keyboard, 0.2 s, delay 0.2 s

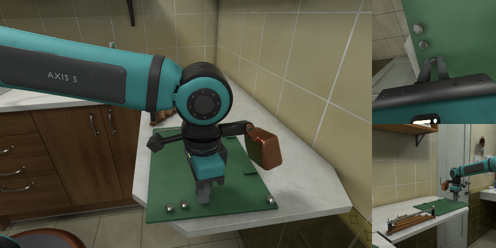R 24 336 299, 1 100 0, -23 0 97, 16. Camera 1270, -1 49 87, 100 3 0

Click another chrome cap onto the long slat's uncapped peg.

> a1 r37 w4 x16
